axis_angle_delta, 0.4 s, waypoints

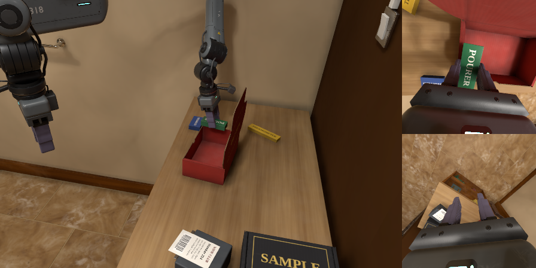R 363 -204 351, 0 0 -100, -99 12 0, 40. L 297 429 119, 20 10 -97, 45 -89 0, 39. Base. Camera 1034 -348 797, -59 57 -57, 67 74 4

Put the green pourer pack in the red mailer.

right position: 0.0 0.0 0.0
left position: 5.9 -7.9 -0.3; rotation: -0.02 0.02 1.00 2.5; gripper: 3.4
base: 0.0 0.0 0.0
